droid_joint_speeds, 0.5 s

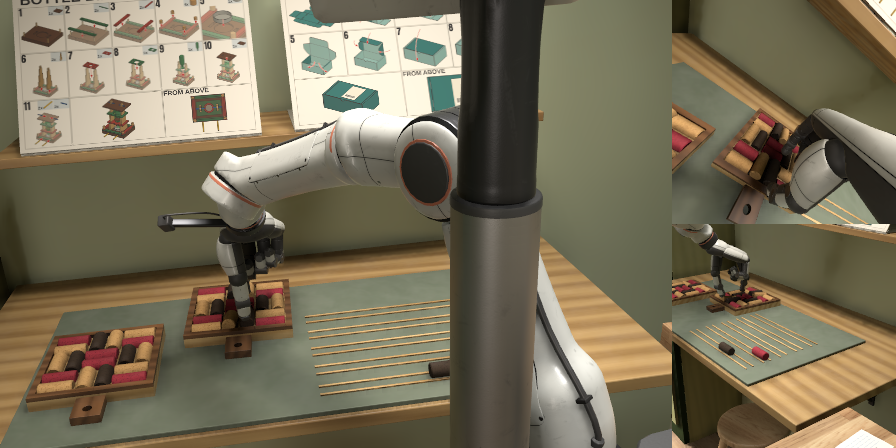R joints -26 17 93 -47 47 45, 695 236 78, 5 -1 -100, 98 -17 5, 36, tips 21 26 177, 21 107 179, 9 62 104, -14 58 90, -31 56 81. Torso joints 425. Base. Camera -401 340 629, 90 -23 -36, -27 -96 -6

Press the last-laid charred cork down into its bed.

[0.01, 0.01, -0.03, 0.05, 0.03, -0.07, 0.91, 0.000, 0.032, 0.000, 0.003, -0.043, -0.002, 0.000, 0.000, 0.000, 0.000, 0.000, 0.005, 0.001, -0.001, 0.009, 0.000, 0.000, 0.000, 0.000]
